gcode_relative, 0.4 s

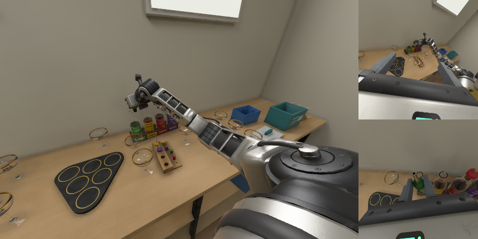R 677 -259 262, 81 5 -58, 6 -100 0, 27. L 343 237 568, 52 -78 -33, -78 -60 19, 110. Base. Head -42 32. Camera 107 -60 527, 63 -56 -53, -67 -75 0

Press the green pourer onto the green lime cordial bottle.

T1 G91 G1 X42.4 Y1.7 Z-6.2 A0.0 B0.0 C0.0 S0.0
